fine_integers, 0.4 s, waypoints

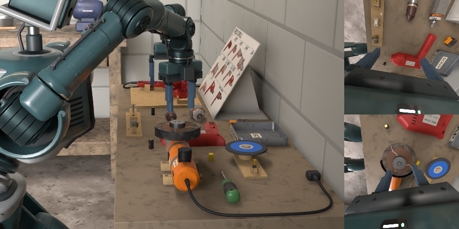R 384 137 958, 1 0 -100, 87 50 1, 56. L 363 385 967, -1 -1 -100, 100 6 -1, 110. Base. Camera 337 -1363 1367, 2 96 -28, 100 -1 1
38399,13693,95769,15668,27084,71,5569,36292,38528,96667,21550,22836,-166,11000,0,0,0

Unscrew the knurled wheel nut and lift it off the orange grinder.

37598,14050,91182,21726,22580,190,5569,36279,38499,96650,21551,22838,-171,11000,-4,0,1
